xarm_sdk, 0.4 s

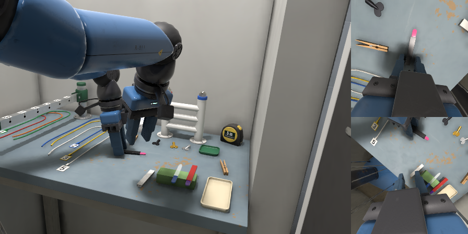R 416 83 124, -4 34 -94, 99 13 0, 30. L 425 250 16, 15 -9 -98, -52 -85 0, 30. Camera 208 -433 359, 48 82 -32, 87 -49 7
right.set_servo_cartesian([415.5, 83.0, 123.7, 180.0, -19.8, 97.6])
right.set_gripper_position(270)
left.set_servo_cartesian([425.4, 249.5, 15.6, -180.0, -10.1, -31.5])
left.set_gripper_position(268)

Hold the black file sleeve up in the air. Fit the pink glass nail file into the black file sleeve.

right.set_servo_cartesian([415.5, 83.1, 123.6, 180.0, -19.8, 97.6])
left.set_servo_cartesian([423.8, 249.9, 41.5, -180.0, -10.1, -31.5])
